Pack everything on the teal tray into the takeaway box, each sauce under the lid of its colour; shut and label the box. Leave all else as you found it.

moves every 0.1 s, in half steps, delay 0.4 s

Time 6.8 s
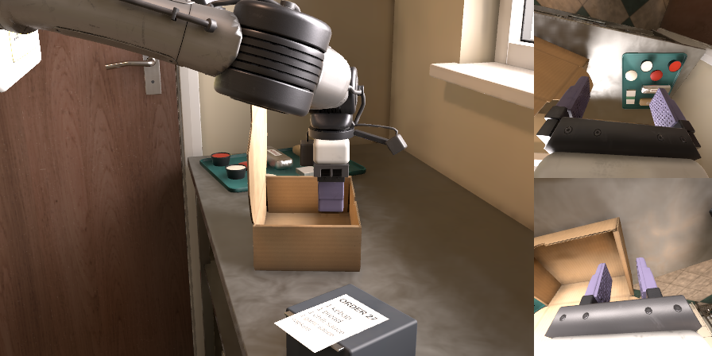C519 R523590483500600500491500400041e501522407 L469549579500600500480500598094e402508626

R500528500500500500489
R502558499
R498570501
R498564501
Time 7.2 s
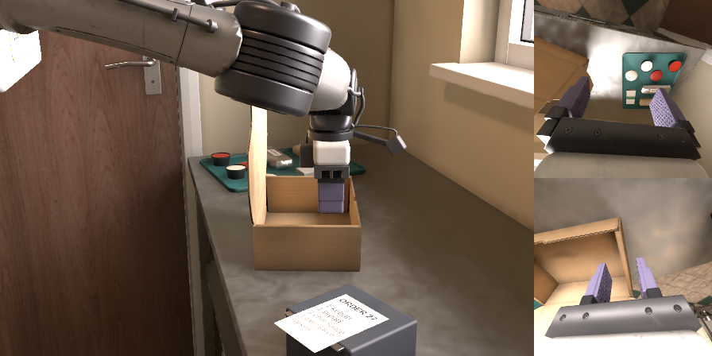C519 R523590483500600500494500400041e500522408 L469549579500600500480500598094e402508626

R500538500
hold
hold
R500500500500502500470
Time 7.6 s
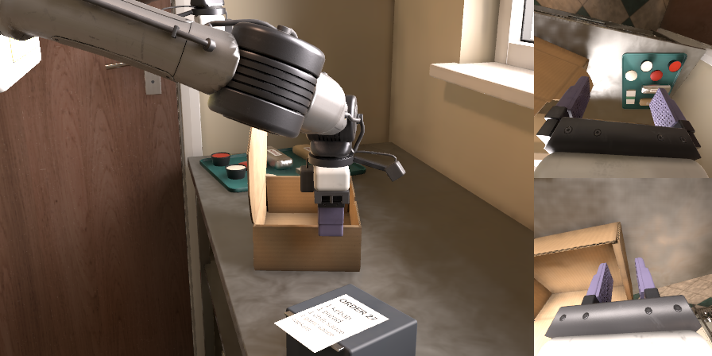C519 R523602483500600500494500400033e499528410 L469549579500600500480500598094e402508626

R500500500
R500500500500500500500
hold
hold
